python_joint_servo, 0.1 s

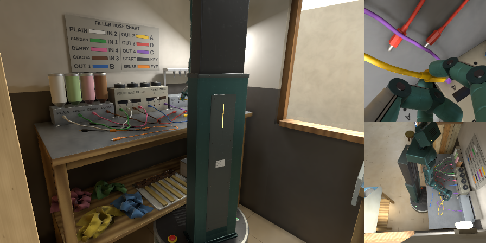R joints 21 -2 104 -8 -103 -81, 382 -50 92, 29 45 -84, 45 71 54, 22, tips 0 29 106, 12 7 149, -13 8 150. Torso joints 792. Base. Camera -889 458 298, 90 -35 -25, -36 -93 1
arm.servo_j([0.373, -0.033, 1.815, -0.132, -1.804, -1.406])
arm.gripper.move(0.022)
arm.move_thumb(0.000, 0.029, 0.106)
arm.move_index(0.012, 0.007, 0.149)
arm.move_middle(-0.013, 0.008, 0.150)
torso.move(0.792)
base.move(0.000, 0.000, 0.000)

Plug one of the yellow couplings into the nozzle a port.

arm.servo_j([0.400, 0.046, 1.728, -0.077, -1.812, -1.115])
arm.gripper.move(0.008)
arm.move_index(-0.009, -0.006, 0.134)
arm.move_middle(0.009, -0.005, 0.134)
